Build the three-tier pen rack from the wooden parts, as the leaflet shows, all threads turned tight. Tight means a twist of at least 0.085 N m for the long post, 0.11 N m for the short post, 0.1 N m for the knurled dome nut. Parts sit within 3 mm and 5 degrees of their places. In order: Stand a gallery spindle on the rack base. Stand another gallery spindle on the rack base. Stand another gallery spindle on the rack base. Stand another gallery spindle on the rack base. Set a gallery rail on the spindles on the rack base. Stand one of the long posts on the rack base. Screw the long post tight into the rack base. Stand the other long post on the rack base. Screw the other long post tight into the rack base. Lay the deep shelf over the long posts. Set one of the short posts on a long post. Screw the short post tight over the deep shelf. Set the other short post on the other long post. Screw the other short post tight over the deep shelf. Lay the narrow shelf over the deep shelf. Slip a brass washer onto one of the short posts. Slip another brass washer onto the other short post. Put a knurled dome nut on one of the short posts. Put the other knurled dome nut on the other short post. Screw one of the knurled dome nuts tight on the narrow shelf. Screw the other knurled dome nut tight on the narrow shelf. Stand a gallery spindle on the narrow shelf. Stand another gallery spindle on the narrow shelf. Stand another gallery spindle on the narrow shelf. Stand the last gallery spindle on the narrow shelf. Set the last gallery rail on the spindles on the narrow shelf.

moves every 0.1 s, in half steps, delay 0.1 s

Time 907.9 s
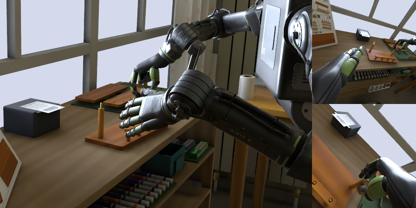C515 R495593628495600501400495501024t515528625i524566626m506567625r490542557l478540552e565537693 L514576513535557574592493462029t556396574i527357597m504347602r482355597l461378587e587574445

R499496504497422500500m500499500r500498507
R497498503497428500500r500499505l501500504
R497498503497432500500r500499504l500500502
R497496503499434501500r500500502l500500502
R497498500499434501500
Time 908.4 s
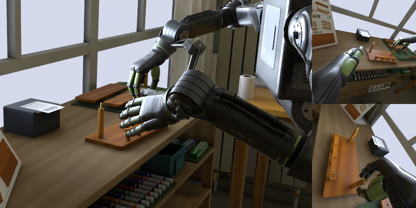C515 R495592629496600497422495437025t515527625i523567626m506567625r490540565l479539558e571532695 L514576513535558574592493462029t556396574i527357597m504347602r482355597l461378587e587574445

R497498500500430500500
R497496500499424499500
R499496499497418500500
R499498499497408500500
R499498499500396500500e411522460
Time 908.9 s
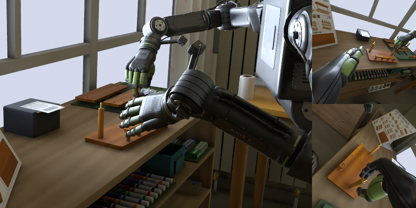C515 R494592629499600494480494402025t515527625i523567626m506567625r490540566l479539559e559537691 L514576513535558574592493462029t556396574i527357597m504347602r482355597l461378587e587574445

R499498499500386500500
R499498499500384500500t500502500i500498500m500498500e396512437
R499498499501414499500t500506500i500494500m500495500
R500496500501460499500m500495500
R504498501501490499500t500505500i500494500m500495500
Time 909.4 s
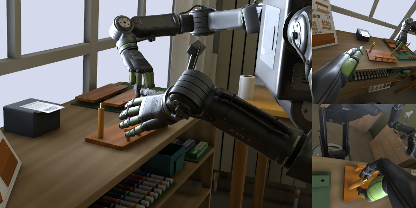C515 R493592629504600495563494423019t515530625i524564626m506564626r490540566l479539559e539540679 L513576513535557574592493462029t556396574i527357597m504347602r482355597l461378587e586574445

Rt500505500i500499500m500494500
Rt500505500i500499499m500495500
Rt500505500m500499500
Rt500502499i500497499m500498499
Rt501505498i499494499m500495498r500500499l500500499
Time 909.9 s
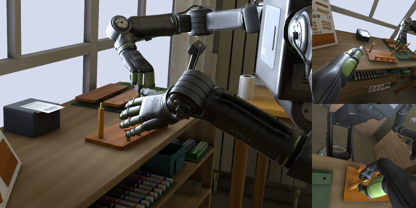C515 R494592629504600495564494424010t515536625i524562625m506560626r490540566l479539559e539540679 L514576513535557574592493462029t556396574i527357597m504347602r482355597l461378587e587574445

Rt501509497i499492499m500493497r500500497l501500497
Rt501507498i499494499
Rt500508498m499495498r500500497
Rr500500497l501501497
hold
Rr500500497
